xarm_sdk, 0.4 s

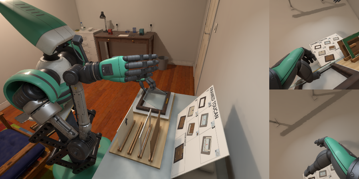R 508 -250 1288, 83 54 -12, 55 -76 35, 96, tips 15 -12 123, 21 106 124, 4 106 125, -13 107 122, -28 104 102. L 573 133 906, 47 -63 -61, -55 33 -77, 41, tips 15 -14 123, 22 -70 125, 4 -70 125, -13 -70 122, -27 -72 110. Base. Camera 492 -681 1463, -3 83 -56, 100 0 -4
right.set_servo_cartesian([507.5, -249.8, 1288.2, 109.2, -68.4, 105.1])
right.set_gripper_position(850)
right.move_thumb(14.9, -12.0, 123.1)
right.move_index(21.1, 105.7, 124.2)
right.move_middle(4.0, 106.3, 125.3)
right.move_ring(-12.5, 106.7, 121.6)
right.move_little(-28.1, 104.4, 102.2)
left.set_servo_cartesian([572.6, 133.2, 905.6, -128.6, -10.8, -134.6])
left.set_gripper_position(362)
left.move_thumb(14.9, -14.2, 123.4)
left.move_index(21.5, -70.4, 125.2)
left.move_middle(3.6, -69.7, 125.1)
left.move_ring(-12.7, -70.0, 121.7)
left.move_little(-27.3, -71.6, 109.6)
base.move(0.0, 0.0, 0.0)

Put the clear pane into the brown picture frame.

right.set_servo_cartesian([507.5, -249.9, 1288.2, 109.2, -68.4, 105.1])
left.set_servo_cartesian([557.0, 137.9, 873.6, -133.7, -12.6, -133.5])
left.set_gripper_position(329)
left.move_thumb(14.8, -18.7, 124.1)
left.move_index(21.5, -70.6, 125.2)
left.move_middle(3.6, -69.9, 125.1)
left.move_ring(-13.0, -71.0, 121.7)
left.move_little(-27.1, -72.8, 109.6)
